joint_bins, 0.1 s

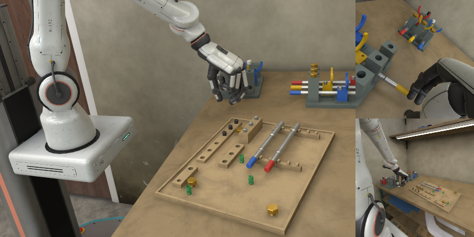R joints -38 4 124 -45 35 53, 488 281 51, -11 -1 -99, 99 6 -11, 21, tips 21 45 176, 33 88 178, 8 88 178, -14 57 93, -31 56 84. Torso joints 429. Base. Camera 798 -848 541, -36 83 -42, 93 34 -13

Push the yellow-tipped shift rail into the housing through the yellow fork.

127 128 128 128 129 129 41 128 128 128 128 128 128 128 128 128 128 128 128 128 128 128 128 128 128 128
